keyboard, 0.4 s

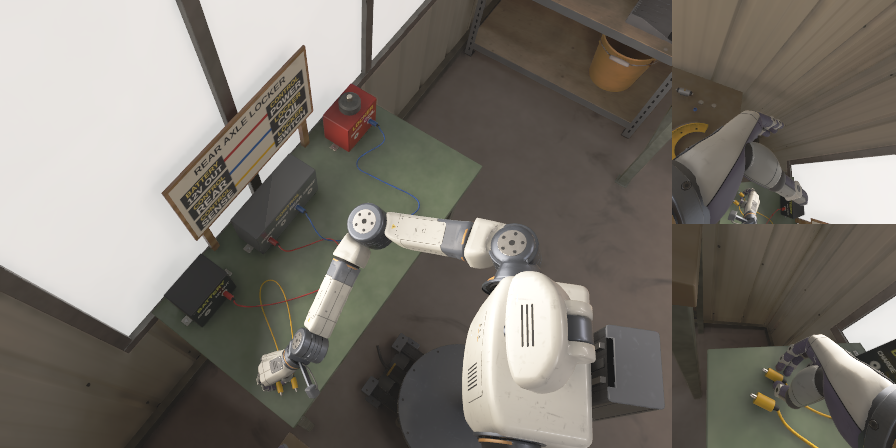R -209 1498 198, 0 100 -10, -97 -3 -26, 14, tips 15 33 123, 24 63 125, 6 63 125, -10 40 65, -22 39 58. L -141 895 -29, -69 29 66, 55 -39 74, 96, tips 15 12 123, 21 -106 124, 4 -106 125, -13 -107 122, -28 -104 102. Base. Camera 2265, -3 92 40, 100 4 0

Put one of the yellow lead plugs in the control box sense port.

R> f3 x10 thumb 0 5 0 index 0 -7 2 middle 0 -6 0
